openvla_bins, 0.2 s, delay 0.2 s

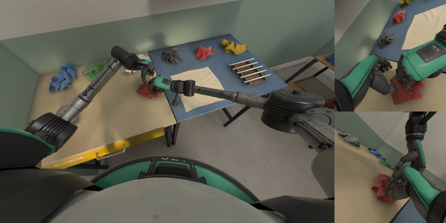R -84 -124 638, -53 17 83, -74 -58 -35, 5, tips 15 37 124, 21 57 126, 4 57 126, -13 58 122, -28 59 109. L -104 -185 618, 1 48 88, -40 81 -43, 51, tips 15 -14 124, 21 -80 125, 4 -80 125, -13 -80 122, -28 -83 109. Base. Head 5 57. Camera 1321, -1 -47 -88

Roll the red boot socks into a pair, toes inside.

130 124 118 128 128 128 28 128 126 128 128 130 128 128 129 128 128 129 128 128 129 128 121 130 118 135 131 127 137 128 128 128 128 128 128 128 128 128 128 128 128 128 128 128 128 128 128 128 128
